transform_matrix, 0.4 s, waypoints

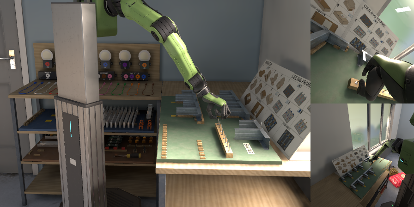R 181 -663 61, -2 -14 -99, 36 -92 12, 5, tips 18 33 106, 18 61 108, 6 44 74, -10 40 66. Base. Camera -1171 -1392 579, 74 61 -28, 64 -77 0
matrix: 0.932 0.362 -0.019 0.181 0.356 -0.924 -0.136 -0.663 -0.067 0.120 -0.990 0.061; gripper: 0.005; thumb: 0.018 0.033 0.106; index: 0.018 0.061 0.108; middle: 0.006 0.044 0.074; ring: -0.010 0.040 0.066
base: 0.000 0.000 0.000

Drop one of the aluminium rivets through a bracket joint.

matrix: 0.939 0.342 -0.022 0.182 0.336 -0.932 -0.136 -0.662 -0.067 0.120 -0.991 0.039; index: 0.018 0.061 0.107; middle: 0.006 0.043 0.074
